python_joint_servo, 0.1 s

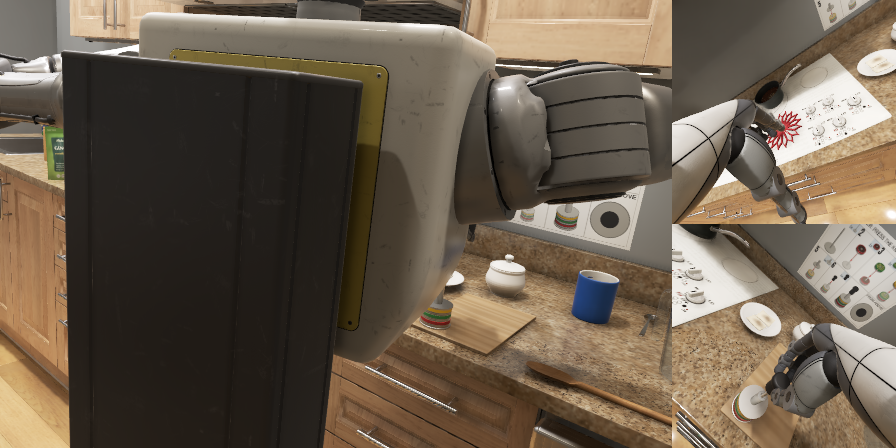R joints 82 42 -74 116 -128 89 -87, 538 -26 144, 0 0 -100, 100 -1 0, 19, tips 16 35 134, 26 70 135, 6 69 135, -11 47 60. L joints -3 84 21 134 74 -79 41, 489 467 277, 0 0 -100, -100 0 0, 104, tips 9 10 133, 25 -112 135, 6 -113 135, -11 -113 131. Torso joints 812. Base. Camera -424 -264 424, 87 43 -25, 46 -88 10
right.servo_j([1.437, 0.727, -1.291, 2.033, -2.240, 1.550, -1.519])
right.gripper.move(0.019)
right.move_thumb(0.016, 0.035, 0.134)
right.move_index(0.026, 0.070, 0.135)
right.move_middle(0.006, 0.069, 0.135)
right.move_ring(-0.011, 0.047, 0.060)
left.servo_j([-0.061, 1.468, 0.374, 2.333, 1.288, -1.380, 0.721])
left.gripper.move(0.104)
left.move_thumb(0.009, 0.010, 0.133)
left.move_index(0.025, -0.112, 0.135)
left.move_middle(0.006, -0.113, 0.135)
left.move_ring(-0.011, -0.113, 0.131)
torso.move(0.812)
base.move(0.000, 0.000, 0.000)

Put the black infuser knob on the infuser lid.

right.servo_j([1.432, 0.725, -1.294, 2.036, -2.241, 1.546, -1.522])
right.gripper.move(0.004)
right.move_thumb(0.019, 0.070, 0.118)
right.move_index(0.023, 0.051, 0.129)
right.move_middle(0.006, 0.052, 0.127)
right.move_ring(-0.011, 0.046, 0.060)
